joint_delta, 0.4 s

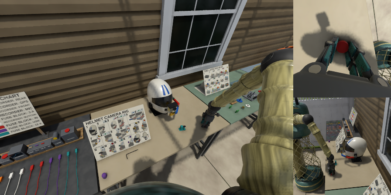R joints 118 48 -6 89 -38 -23 -71, 609 -680 845, 1 -1 -100, -86 50 -2, 32. Torso joints 827. Base. Head -15 40. Camera 133 -23 1685, 74 -19 -64, -26 -97 0

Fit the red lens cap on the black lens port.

R564497464568478566499490 B500500500
